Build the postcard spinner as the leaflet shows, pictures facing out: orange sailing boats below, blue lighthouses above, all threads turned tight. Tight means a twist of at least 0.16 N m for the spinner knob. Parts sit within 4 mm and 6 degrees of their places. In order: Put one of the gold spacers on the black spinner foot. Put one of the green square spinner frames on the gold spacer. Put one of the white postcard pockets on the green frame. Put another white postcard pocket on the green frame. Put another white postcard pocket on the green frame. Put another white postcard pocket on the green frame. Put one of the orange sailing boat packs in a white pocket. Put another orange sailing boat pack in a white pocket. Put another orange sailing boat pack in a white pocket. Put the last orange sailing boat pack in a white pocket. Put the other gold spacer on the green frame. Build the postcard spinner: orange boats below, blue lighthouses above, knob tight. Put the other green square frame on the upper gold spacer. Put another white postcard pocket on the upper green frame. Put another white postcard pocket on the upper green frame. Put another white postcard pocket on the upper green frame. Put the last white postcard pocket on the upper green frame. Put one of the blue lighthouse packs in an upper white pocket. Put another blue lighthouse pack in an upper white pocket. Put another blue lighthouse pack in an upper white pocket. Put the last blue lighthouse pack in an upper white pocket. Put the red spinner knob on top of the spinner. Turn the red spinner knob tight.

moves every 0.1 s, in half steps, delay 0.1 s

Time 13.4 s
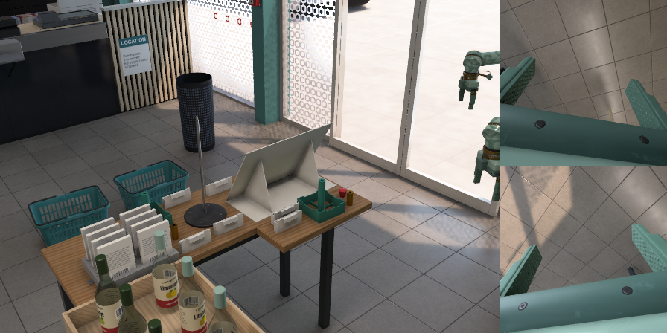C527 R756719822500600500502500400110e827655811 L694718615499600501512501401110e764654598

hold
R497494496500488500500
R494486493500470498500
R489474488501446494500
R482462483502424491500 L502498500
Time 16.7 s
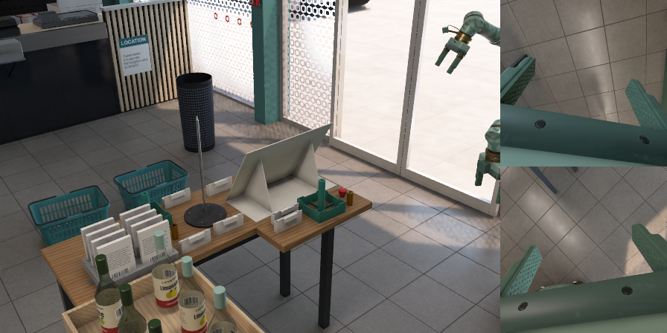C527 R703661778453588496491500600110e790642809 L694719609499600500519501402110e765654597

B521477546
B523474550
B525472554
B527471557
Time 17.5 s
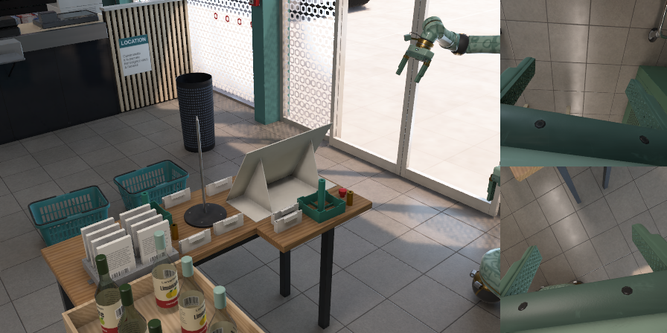C527 R656661749457588481461500592110e731642806 L699718585499600500548501412110e770654595

B526471556
B525473553
B523474550
B521476546
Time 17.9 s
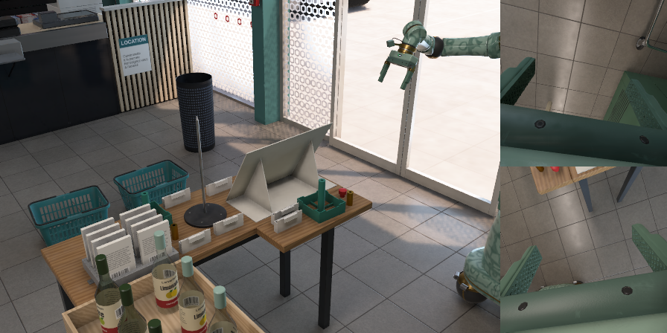C527 R635661728460588475446500584110e699642796 L704718574499600500562501421110e773654595

B519479540
B516482534
B513485529
B510489522
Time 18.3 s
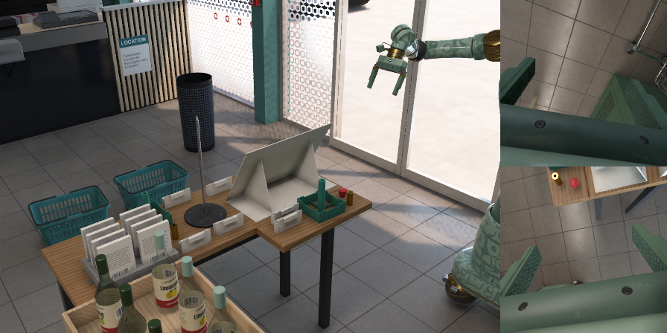C527 R623661711463588470437500578110e677642786 L709719566499600500570501429110e775654595

B507493514
B503496506
hold
B502497500
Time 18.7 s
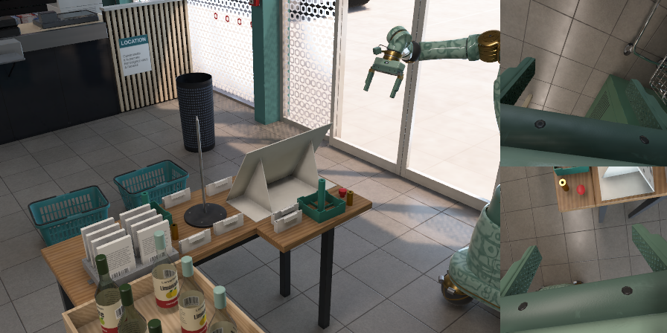C527 R619661706465588469434500575110e669642781 L710719564499600500573501431110e775654596

B504494500
B506491499
B507489499
B509486499
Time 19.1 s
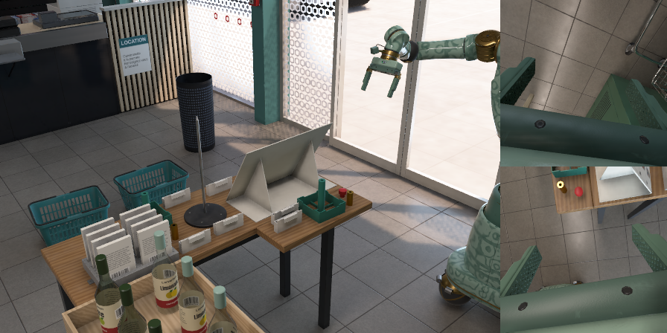C527 R616661707464588469434500575110e667642782 L707719565499600500573501431110e773654596

B511483499
B513480499
B515478499
B516475498
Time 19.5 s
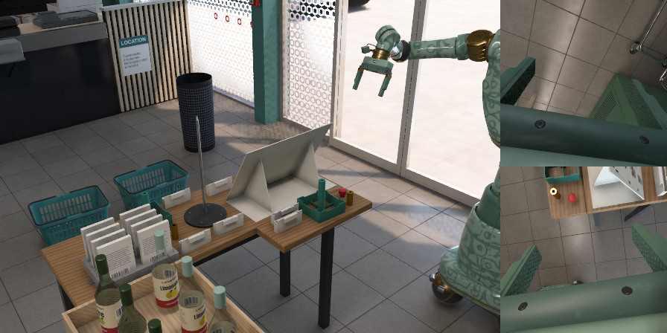C527 R608661710464588469435500576110e659642785 L698718567499600500572501431110e764654599

B517473498
B519471498
B520469498
B521467497
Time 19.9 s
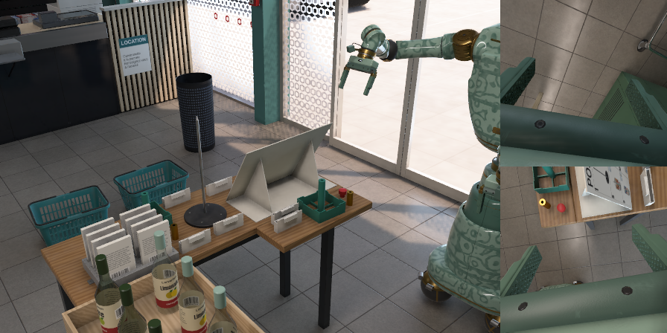C527 R594661715464588469435500576110e647642789 L684718572499600500572501431110e751654602

B522465497
B524463497
B525462498
B525462498
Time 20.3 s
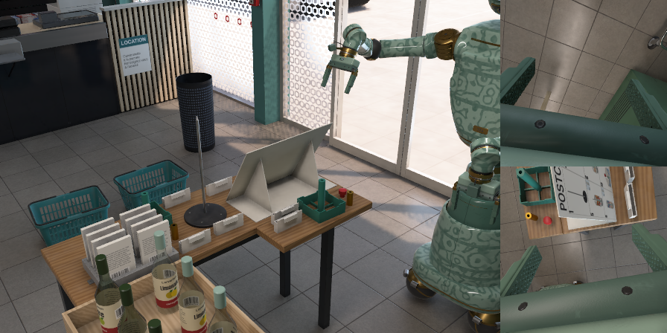C527 R577661722464588470436500576110e631642795 L666718578499600500571501430110e733654608

B525461497
B526459497
B527458497
B527458497
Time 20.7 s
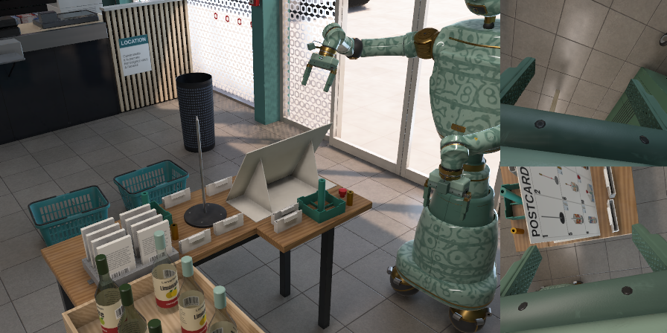C527 R558661729464588470436500577110e612642802 L645718585499600500571501429110e713654614

B527458497
B527458497
B527458497
B527458497
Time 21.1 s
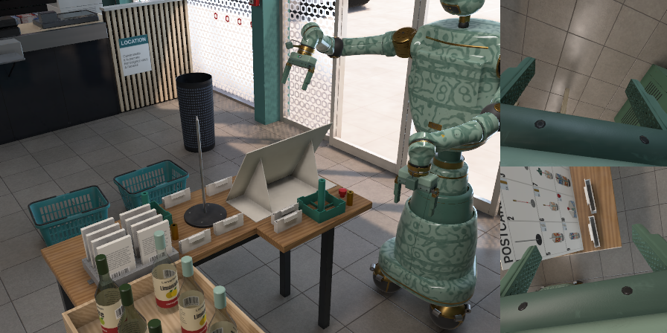C527 R538661737463588470437500578110e593642810 L624718592499600500570501429110e692654621

B527458497
B526460497
B526461497
R503498499 B525461498
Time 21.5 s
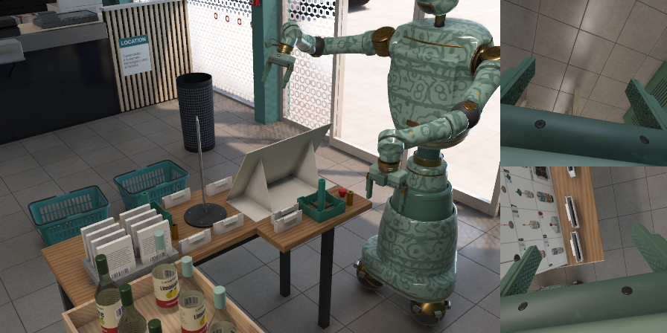C527 R518661746463588471438500578110e573642818 L603718599499600500570500428110e671654627

B524462498
B523464498
B522466497
B521468497
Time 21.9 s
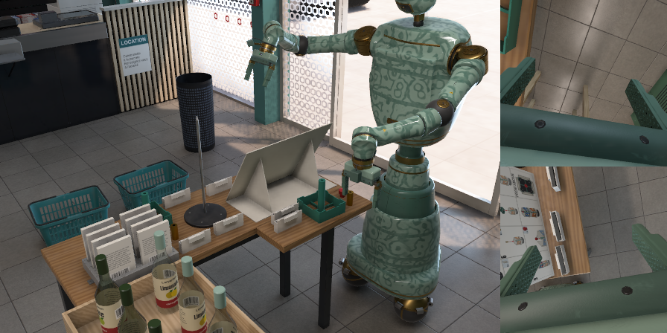C527 R500661753463588471438500579110e556642824 L584718606499600500569500428110e652654634

B520470498
B518472498
B517473498
B515476498
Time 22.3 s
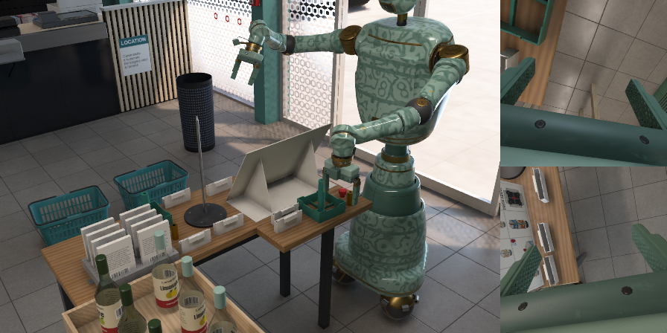C527 R486661759463588471439500579110e542642830 L569719611499600500569500427110e637654639

B514479499
B512481499
B511484499
B509487499
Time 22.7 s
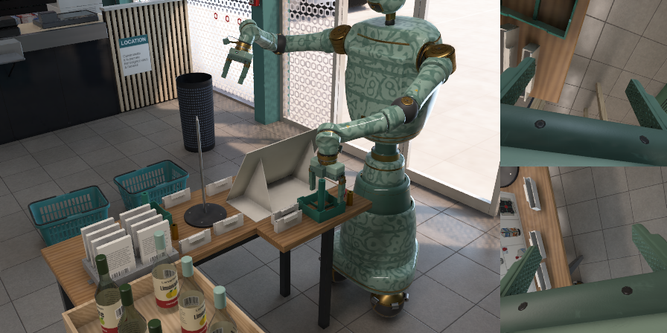C527 R476661763463588471439500579110e532642835 L558719615499600500568500427110e626654643

B507489499
B505492499
B503495500
hold
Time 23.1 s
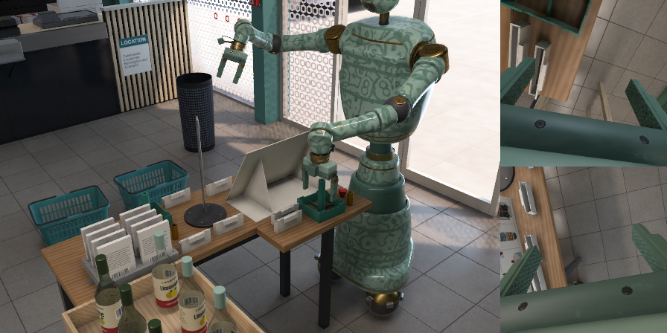C527 R471661765463588471439500579110e526642837 L553718617499600500568500427110e620654645

hold
hold
hold
hold
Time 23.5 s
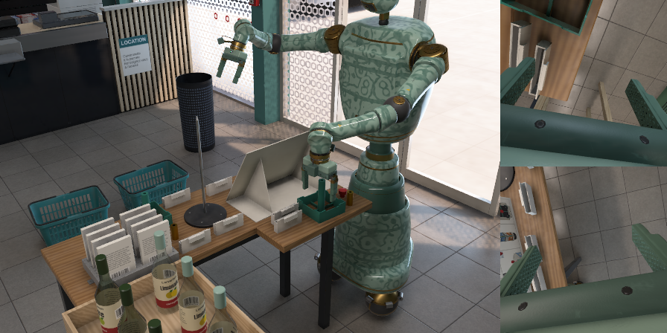C527 R471661765463588471439500579110e526642837 L553718617499600500568501427110e620654645

L515482500
L533462500
L555436499
L572418500
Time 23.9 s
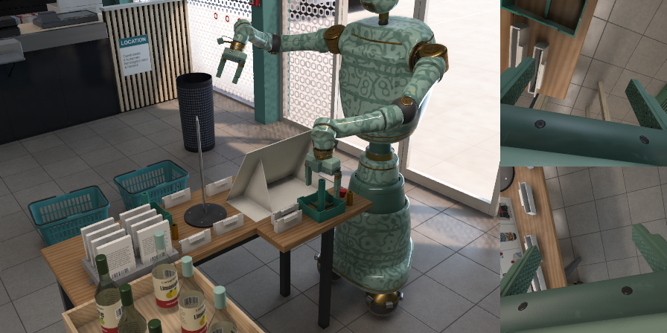C527 R471661765463588471439500579110e526642837 L558713617499600500568500427110e625654641

L583404501
L588400501
L586400500
L579408501
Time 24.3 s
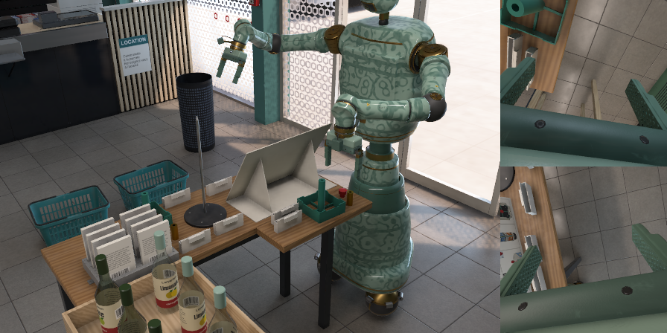C527 R471661765463588471439500579110e526642837 L575694617499600499568500427110e644648630

L564426501
L546448501
L524472500
hold
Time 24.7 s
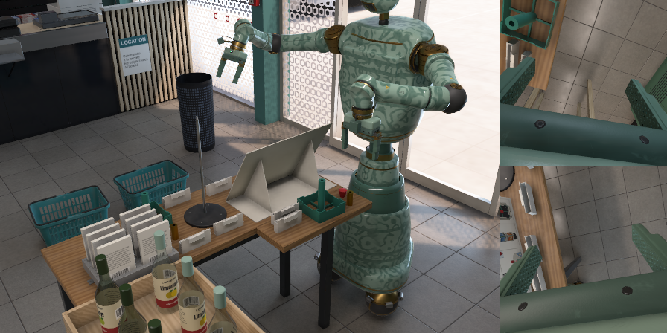C527 R471661765463588471439500579110e526642837 L587680618499600499568500427110e657639626

L502498501
hold
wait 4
L502498501
hold
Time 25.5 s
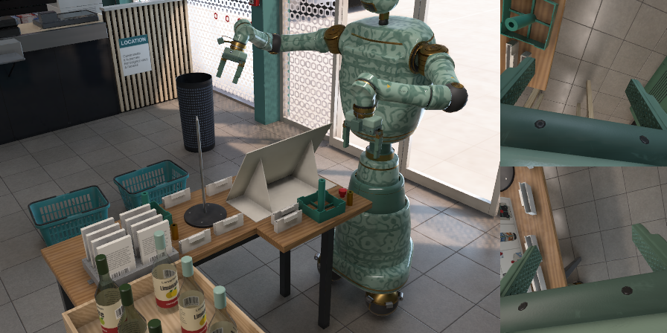C527 R471661765463588471439500579110e526642837 L587679618499600500568500427110e658638626

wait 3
L497500501
L493502501498502504500
L487506500499504506500e500500500
L482508501498506508500e500498500
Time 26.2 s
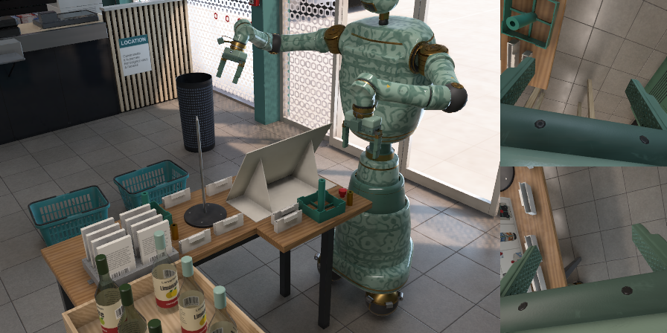C527 R471661765463588471439500579110e526642837 L586680618498600499567501426110e657639626

L478508499497508512500e500502500
L471510500493512515500e502504501
L465512499492514516500e502506501
L457512498491518520500e502506501
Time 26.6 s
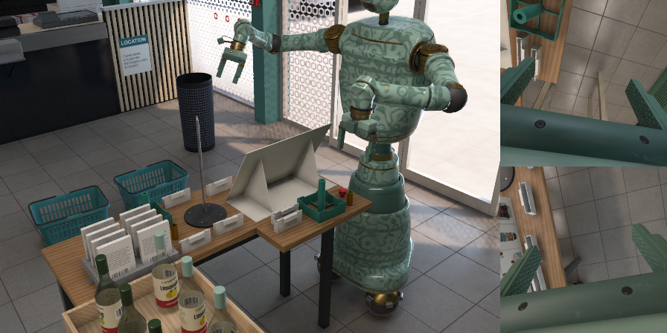C527 R471661765463588471439500579110e526642837 L580682617489599497562504422110e657639626

L452512495489522524500e502508501
L445510495484524526500e499510502
L441508495480528528500e499508502
L434502496476534533500e502508501
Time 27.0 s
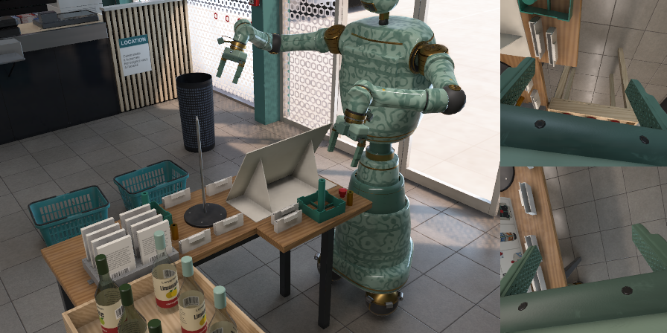C527 R471661765463588471439500579110e526642837 L569685616472595491547505412110e657640626

L429496496471538535500e502508501
L426490499465542537500e502510501
L422480502460546539500e502510501
L425470505455550541500e504512502
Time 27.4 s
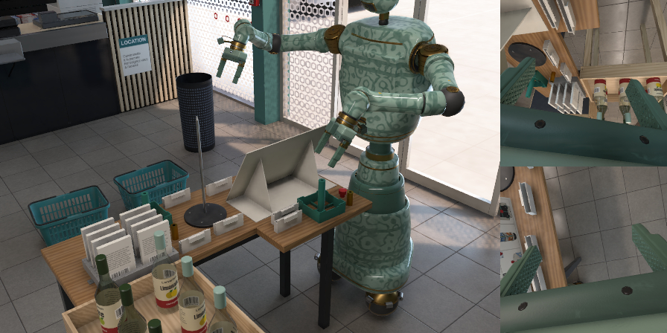C527 R471661765463588471439500579110e526642837 L554684616446582483520493402110e656642626

L429458507447552544500e508512502
L435444508437554546500e511512501
L449436505428552546500e515512500
L467428500423546544500e520512500
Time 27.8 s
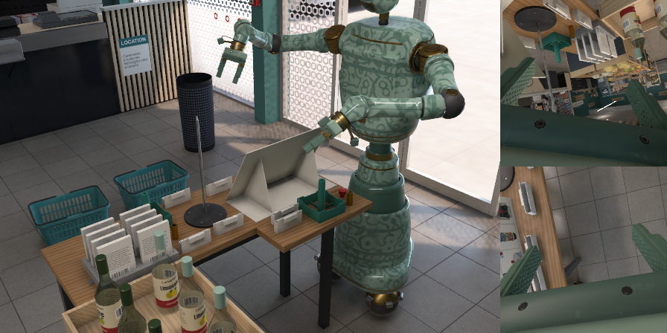C527 R471661765463588471439500579110e526642837 L539674617417553481492455411110e657644627

L485424495420540540500e527508499
L501426494420534536500e531508499
L514430493420532529500
L522436501418532526500
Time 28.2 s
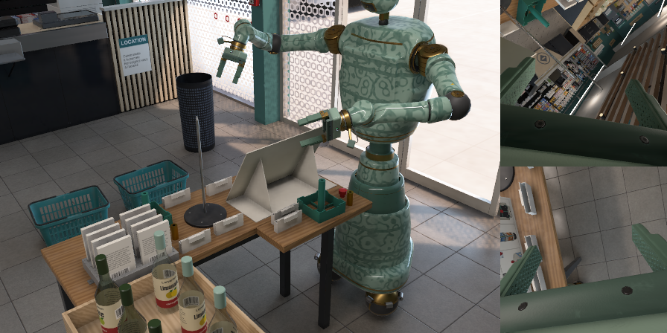C527 R471661765463588471439500579110e526642837 L537659616403518486490411455110e661645626

L525444512417532521500
L528456526417534517500
L528468539416540514500e520500500
L530484549414544509500e517500501
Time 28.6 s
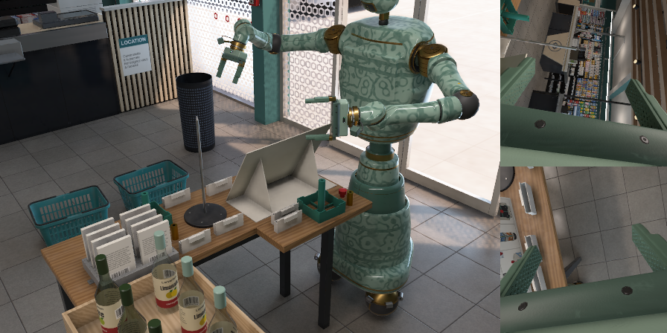C527 R471661765463588471439500579110e526642837 L542648620400501505500401516110e668645626

L533504553417546504500e515496500
L538516552418546502500e507494499
L540532547420548496500e503496499
L545542536425546492500e503496499
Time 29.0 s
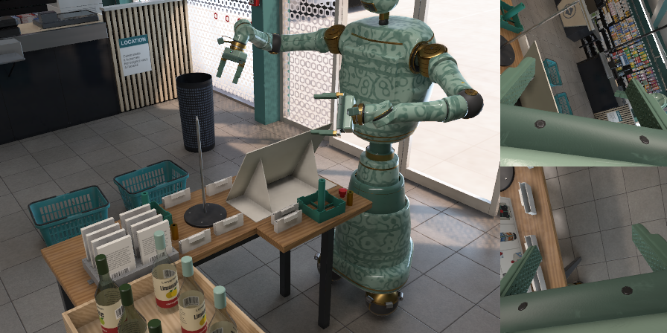C527 R471661765463588471439500579110e526642837 L549650631407511534516428568110e671644626

L550552521430544490500e503494499
L554556507434542485500e503494499
L555556495440538481500e503492499
L555554486447532480500e503492499
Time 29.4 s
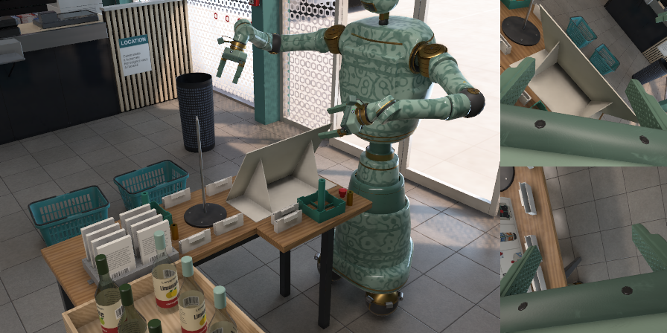C527 R471661765463588471439500579110e526642837 L560662634422541548536467587110e672643626

L555548477452530480500e504492500
L553542471457526478500e500496500
L550536468464522479500e498498499
L547532469468518479500e498498499
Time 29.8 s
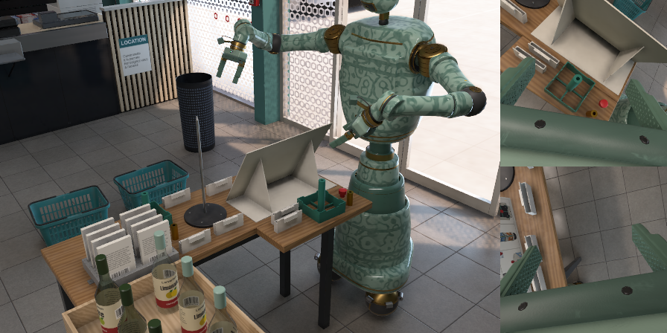C527 R471661765463588471439500579110e526642837 L571672629440567544551490585110e673642626

L545524470472514480500e498498499
L539518472477512483500e498496499
L533514476483510485500e496496498
L527512479486506487500e498496499
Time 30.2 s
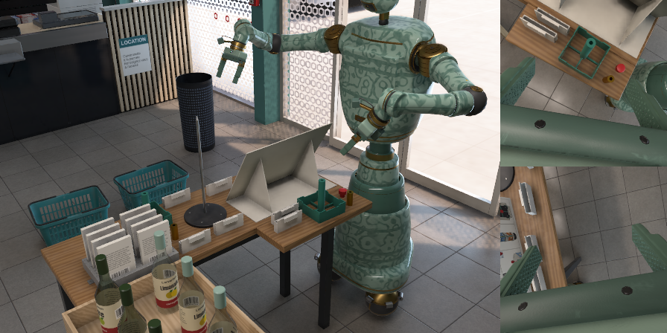C527 R471661765463588471439500579110e526642837 L580677623454582535559499581110e673642626

L520506485489504491500e498498499
L513502491494504493500
L509502495497502497500
hold
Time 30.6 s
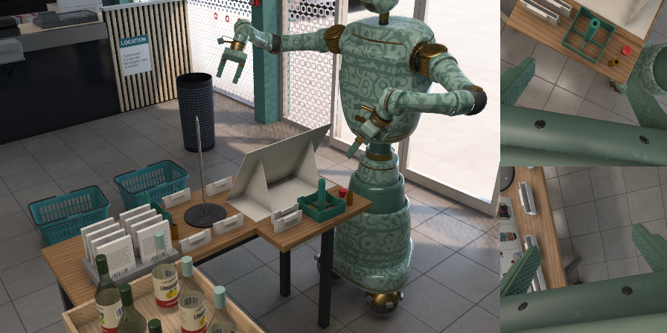C527 R471661765463588471439500579110e526642837 L584678620460586531562500579110e673641626

hold
hold
L504518515503500503481
L510540531506500507460
L515570549509500513461
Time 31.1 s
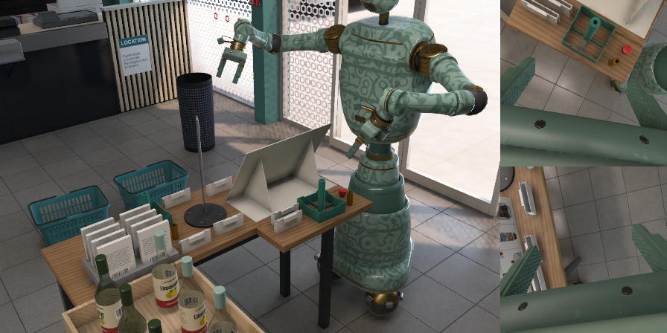C527 R471661765463588471439500579110e526642837 L584680621460586531562500579099e674642626

L518592561514500517480
L519606568516500518500
L520612566517500521500
L523614565517500521500
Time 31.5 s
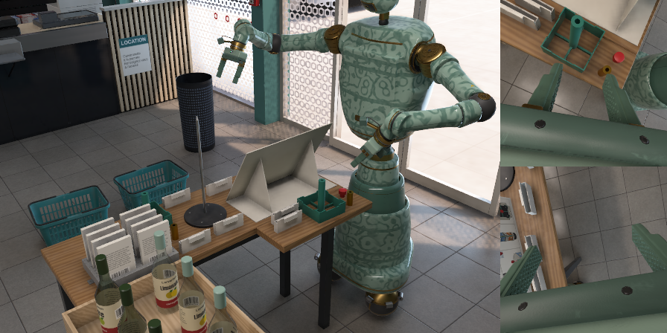C527 R471661765463588471439500579110e526642837 L587698633451578538562500579050e684650629

L527614565515498520500
L526610563514498517500
L522602558511500514500
L506580545507500510500
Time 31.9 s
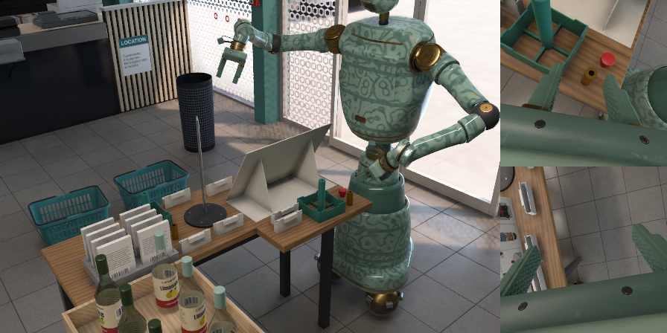C527 R471661765463588471439500579110e526642837 L592722646441566546561500579050e691660635

L491558529
L490530513
hold
hold
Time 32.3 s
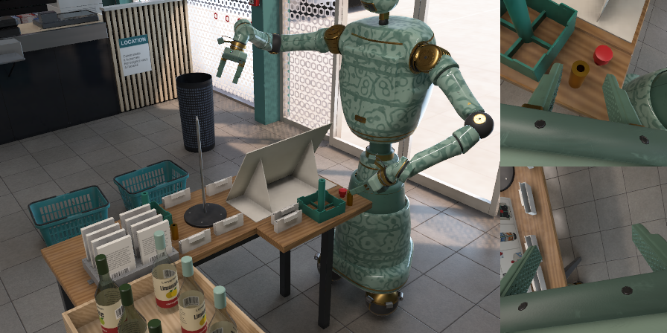C527 R471661765463588471439500579110e526642837 L592735653438561548561500579050e689669639

hold
L492512503
L483526508
L479534512
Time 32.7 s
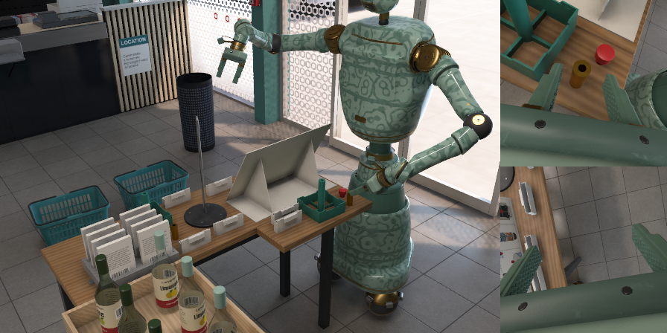C527 R471661765463588471439500579110e526642837 L591737653438562548561500579050e688669639

L481536513
L483536512
L486532511
L492518507
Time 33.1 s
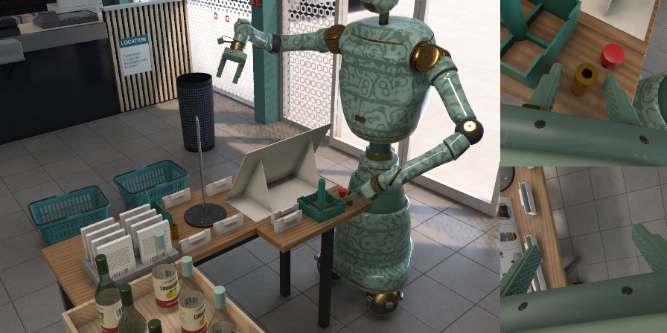C527 R471661765463588471439500579110e526642837 L586745656438562548561500579050e683675641

L498506504
hold
L502500501500500500493
hold
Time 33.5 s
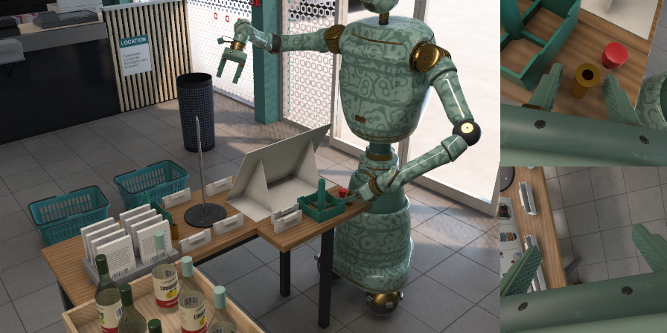C527 R471661765463588471439500579110e526642837 L586747656438562548561500579050e682677642

L500498500
L500498500500500500493
hold
L500500500500500500493
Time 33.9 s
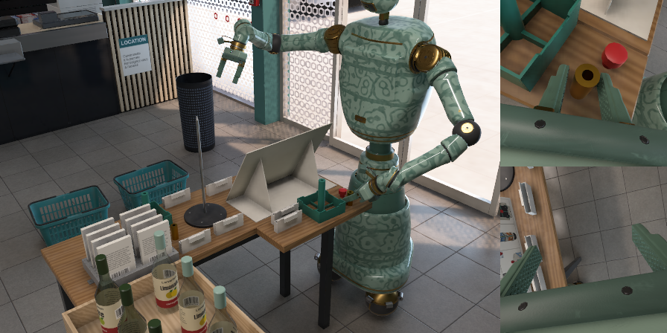C527 R471661765463588471439500579110e526642837 L586747656438562548561500579036e682677642

hold
L500498500500500500493
hold
L502498501500500500495
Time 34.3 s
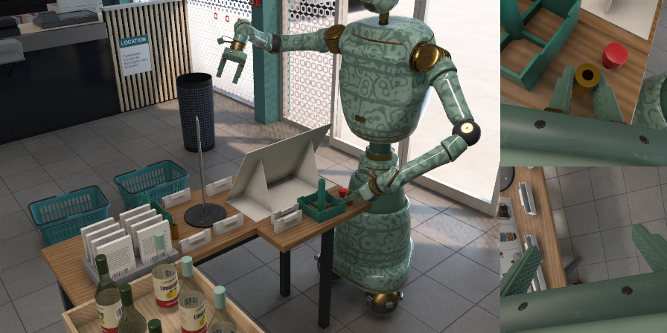C527 R471661765463588471439500579110e526642837 L586746656438562548561500579023e681677642

L502500501
hold
hold
hold
R489500515 L500476500
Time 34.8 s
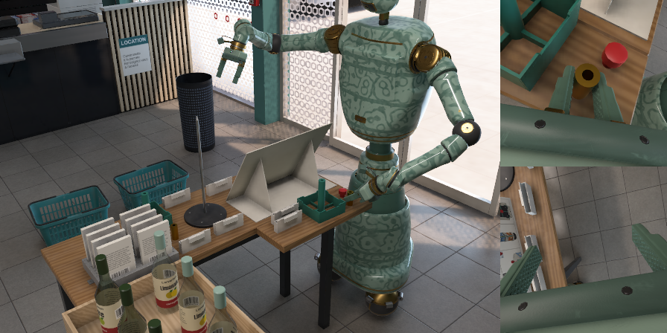C527 R471661765463588471439500579110e526642837 L586747656438562548561500579023e682677642

R478500529 L497452501
R465498548 L486430507
R456498557 L472418513500498500500
R459500551500502500500 L456400519
